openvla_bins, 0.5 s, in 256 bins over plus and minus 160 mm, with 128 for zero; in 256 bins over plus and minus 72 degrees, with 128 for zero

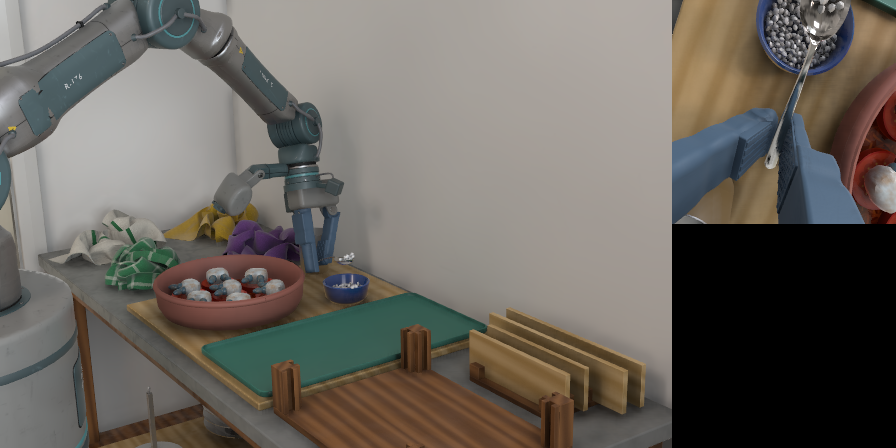R -38 73 1825, 14 99 -2, -82 11 -56, 8. Base. Camera 622, -4 -96 -28

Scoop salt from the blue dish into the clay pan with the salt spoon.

125 116 133 164 120 153 0 128 128 128
